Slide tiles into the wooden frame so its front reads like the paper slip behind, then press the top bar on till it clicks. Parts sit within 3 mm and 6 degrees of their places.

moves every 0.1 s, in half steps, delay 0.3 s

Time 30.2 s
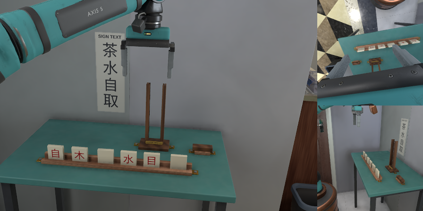C521 R492552455500600500400500504110

R497498497
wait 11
R506510513500496500460
R514526527500488500460
R524544544500476500460
R528554553500464500460
R530560559500456500463
R531564561502454499500
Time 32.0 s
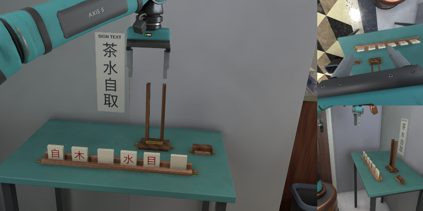C521 R493553457500600500400500502074

R531564561502452499500
R531566561502452499500
R530564559500452500500
R530566559500454500500
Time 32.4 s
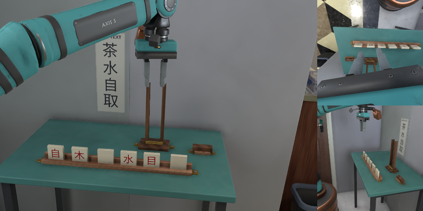C521 R499564468500600500403500476033

R530566559500454500500
R529568557500454500500
R529568557500452500500
R530570554502452499500
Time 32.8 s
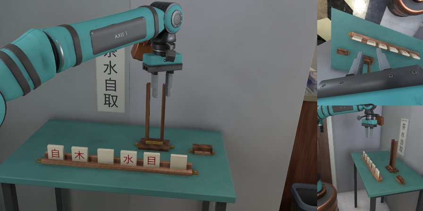C521 R504574477500600500411500454033

R530570554502452499500
R528570553502452499500
R527572551500452500500
R526574550500454500500
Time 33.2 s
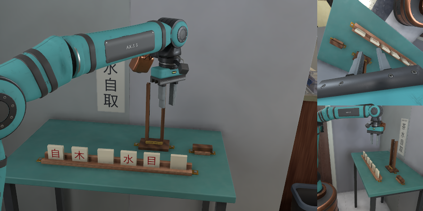C521 R509586487500600499427500432033

R525576548500454500500
R523578547500454500500
R521580543500452500500
R520582539500452500500
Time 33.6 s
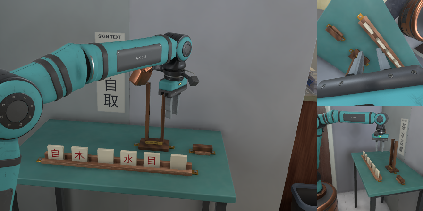C521 R515600496500600500451500413033

R517584534500456500500
R514584527502462499500
R508574518502476499500
R504558509
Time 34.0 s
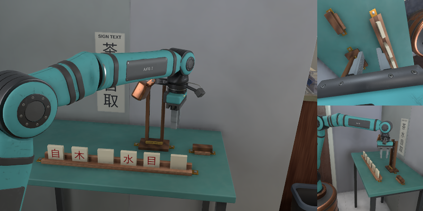C521 R519613504500600499476499403033

R501532502500496500500
hold
hold
hold
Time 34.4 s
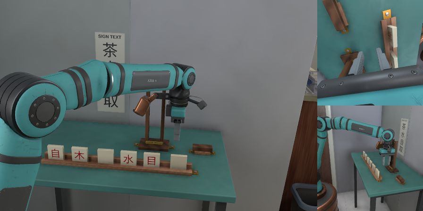C521 R520625507500600500490500401033

hold
hold
R497496499
R497494497
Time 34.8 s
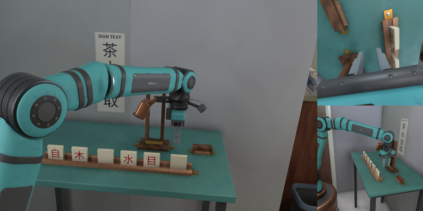C521 R520627507500600500490500400033

hold
R497494497
hold
hold
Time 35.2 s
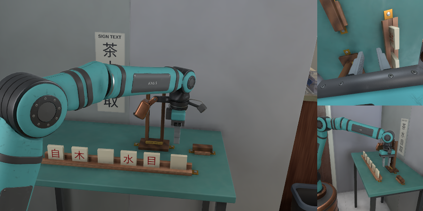C521 R520627507500600500490500400033

hold
hold
hold
hold
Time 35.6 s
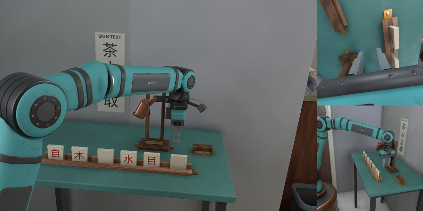C521 R520626507500600500490500400033

hold
hold
hold
hold
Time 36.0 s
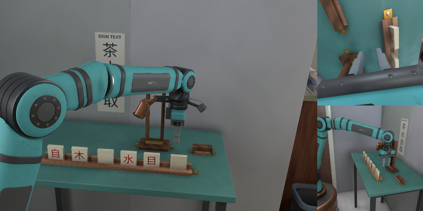C521 R520626507500600500490500400033

hold
hold
hold
hold
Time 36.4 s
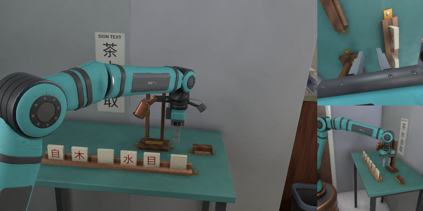C521 R520626507500600500490500400033

hold
hold
hold
hold
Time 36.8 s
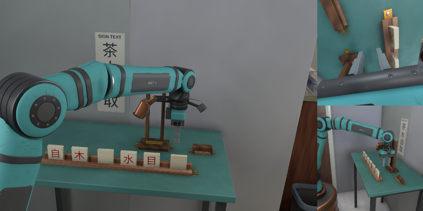C521 R520626507500600500490500400033

hold
R480492500
R460486502
R426478506
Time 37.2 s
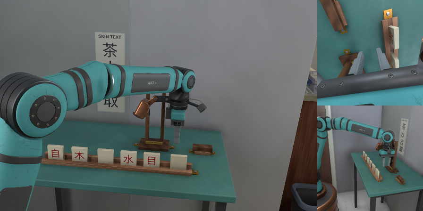C521 R520626507500600500490500400033

R401474509
R380472511
R373472510
R369472510
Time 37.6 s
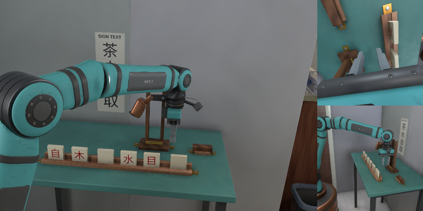C521 R513625508500600500490500401033

R369476510
R368480512
R368484512
R368492512
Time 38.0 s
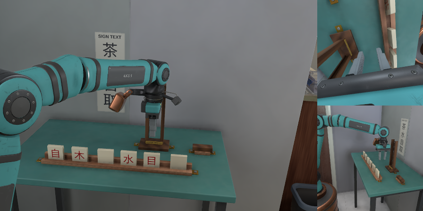C521 R495621509500600500490500400033

R370500511
R382516510
R401532509
R432540504
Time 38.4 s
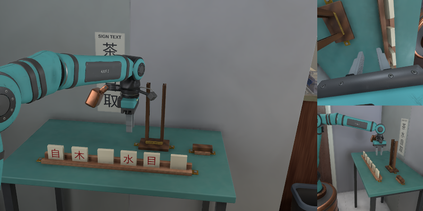C521 R474619512500600499490500401033

R461538502
R482526499
R493512499
hold
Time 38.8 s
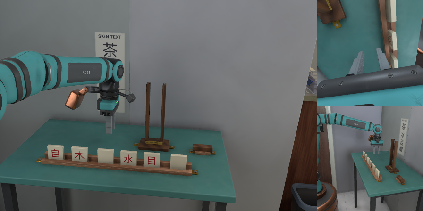C521 R457623513500600499490500400033

hold
hold
hold
hold
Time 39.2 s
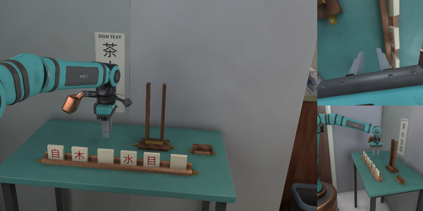C521 R455626513500600500490500400033

hold
hold
hold
hold
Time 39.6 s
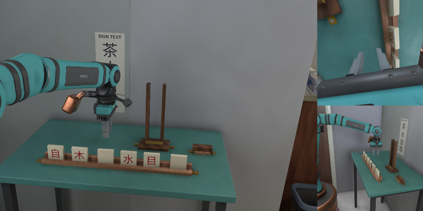C521 R455626513500600500490500400033

hold
hold
hold
hold
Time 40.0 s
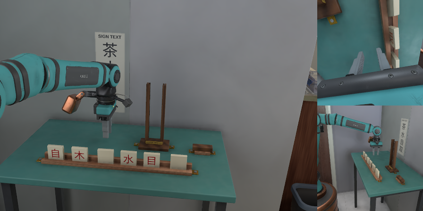C521 R455626513500600500490500400033

hold
hold
hold
hold
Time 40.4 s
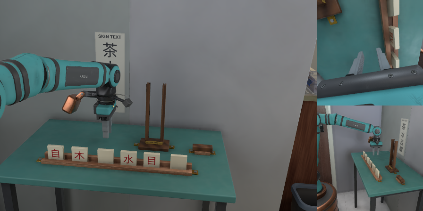C521 R455626513500600500490500400033

hold
hold
hold
hold
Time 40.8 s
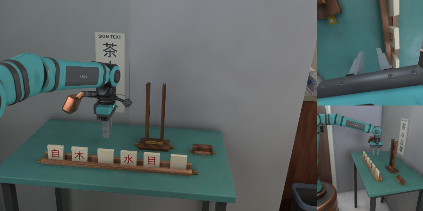C521 R455626513500600500490500400033

R499496478502498499500
R501494458
R502490436502496499500
R503492427500494500500
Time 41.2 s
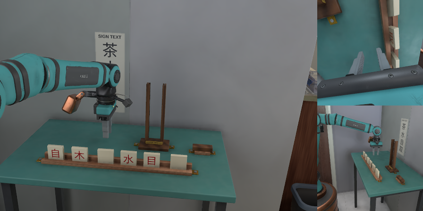C521 R455627513500600500490500400033

R502504425500494500500
R501518428500494500500
R501538443
R500554461
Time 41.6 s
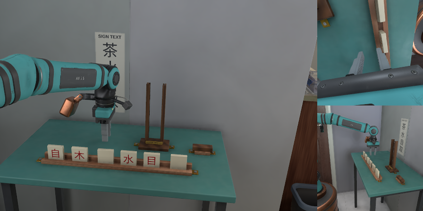C521 R456626502500600500493500400033

R500560480
R500554491
R498534496
hold
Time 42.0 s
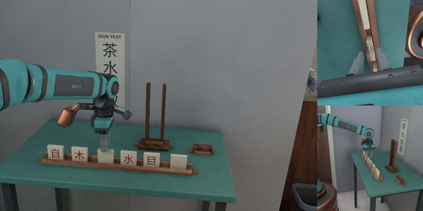C521 R456634495500600501495501400033

R499504498
hold
R499498498
hold
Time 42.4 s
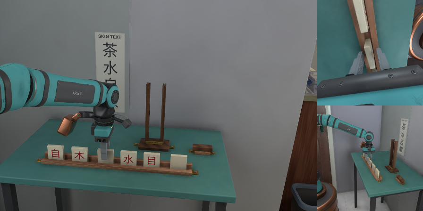C521 R456638495500600500495500400033

R497496499500500500467
hold
R499498498
R499498498
R499486498
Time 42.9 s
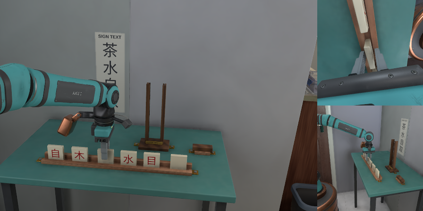C521 R456638495500600500495500400012

R499466498
R500438500500508500500
R503414501500524500500
R505402502500546500500
R507402506500566500500
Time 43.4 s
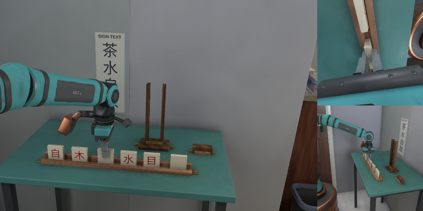C521 R456637495500600500495500400011

R510408509500580500500
R514414511500588500500
R517418514502590499500
R519420518501590497500
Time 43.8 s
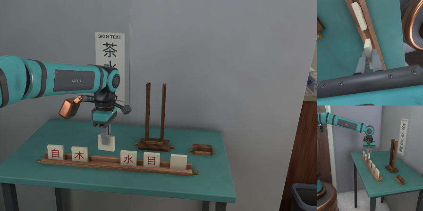C521 R457621496500600500469500405011

R521422519499590498500
R525424522499590498500
R528426525500590500500
R530426528502590499500
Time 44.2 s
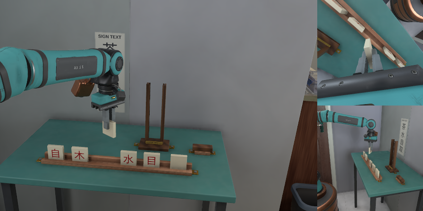C521 R460609498500600500431500428011

R533428529502590499500
R535432530500592500500
R539434533500592500500
R539436535499590498500
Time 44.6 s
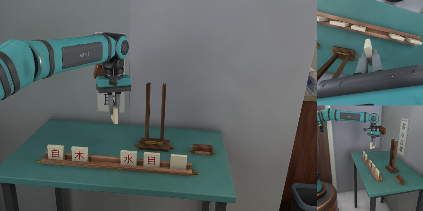C521 R465596503500600500403500478011

R543440538499590498500
R544444540499590498500
R546448541500590500500
R548452544500590500500
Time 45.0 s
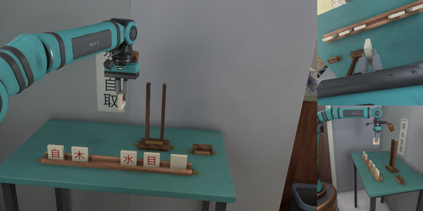C521 R470587508500600500403500523011

R551454545499590498500
R551460547499590498500
R554464548499590498500
R555470550500592500500
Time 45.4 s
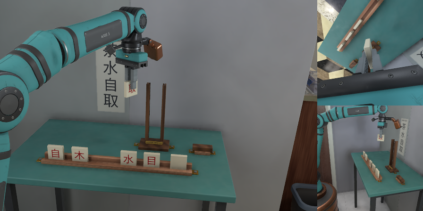C521 R479577516500600500431500573011

R558476553500586500500
R562482556500578500500
R558488553499560498500
R551492545499536498500
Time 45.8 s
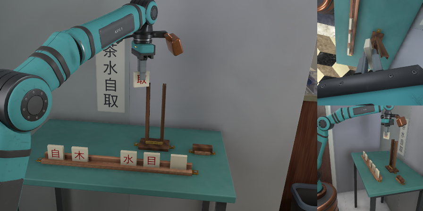C521 R488572524500600499477501597011

R534496529500516500500
R517496514
R506498504
hold
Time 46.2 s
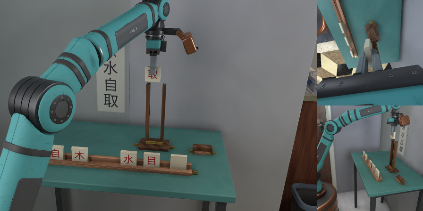C521 R498570533500600499509501600011

hold
hold
hold
R498506496500500500508
R498514496
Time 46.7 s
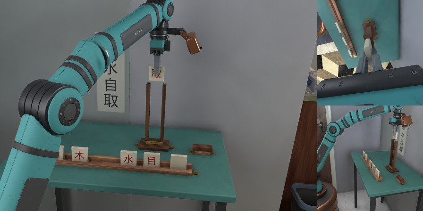C521 R500570534500600499510501600011

R498524496
R498528496501500497500
R497540497
R497554497502500499508
R497566499508500499500
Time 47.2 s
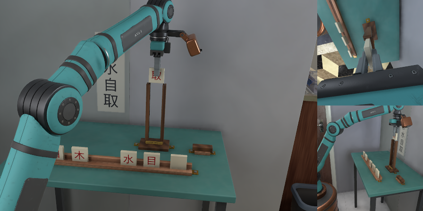C521 R500573534499600499510501600012

R498568501519500498500
R497556503531500497500
R498544505541500495500
R500538509548500494508
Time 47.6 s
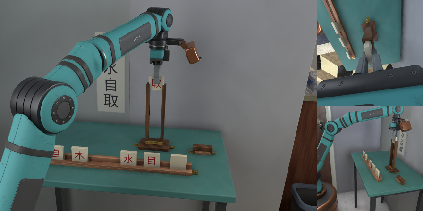C521 R500583534500600501510499600012

R500536509552500495508
R500532509554500494508
R499532507556500493508
R499532507556500493508
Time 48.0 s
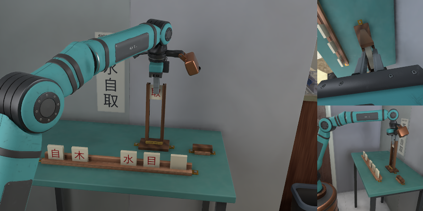C521 R500590535502598519509481598016

R496532506559500494508
R497532503557500495508
R497536503554500494508
R499554503543500494508
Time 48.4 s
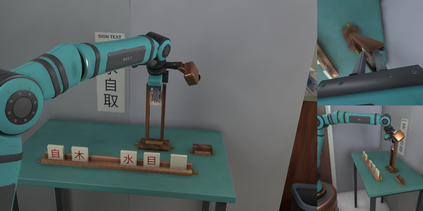C521 R500595535505589545509455589024

R498572501531500497508
R499590503517500499508
R497598503508500499508
R497600503
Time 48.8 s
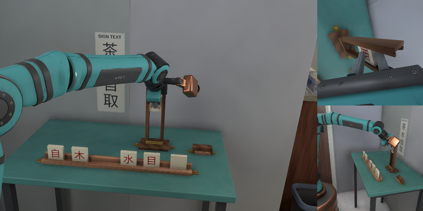C521 R500601535507573568507432573030

R497598503
R497584503
R497566503
R497540503
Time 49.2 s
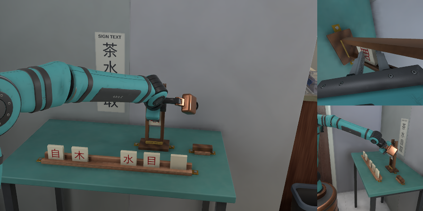C521 R500618535508569572506427568030

hold
hold
hold
hold
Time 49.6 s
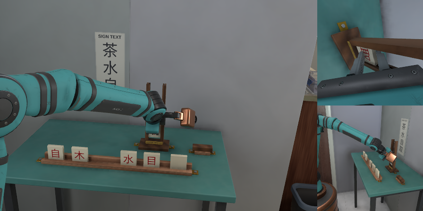C521 R500629535508569572507427568030

R499496498500500500500
hold
hold
hold
R499496498500500500500
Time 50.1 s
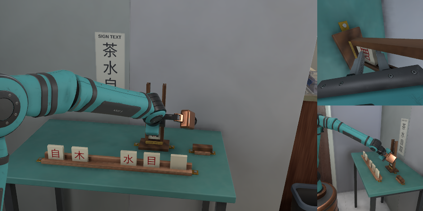C521 R500630535508569572507428569029

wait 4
R497496499502500499510
R497496499502500499504
hold
hold
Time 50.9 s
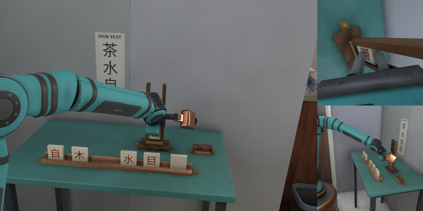C521 R500630535508570571507428569029

R497490493502500499500
R496476480504500500500
R493454459
R489434435
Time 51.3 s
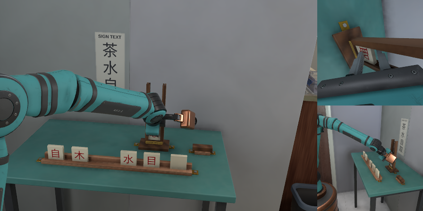C521 R500630535508569572507428569033

R466430423496500500500
R433446422486500502500
R400468432475500502500
R378488442469498503500
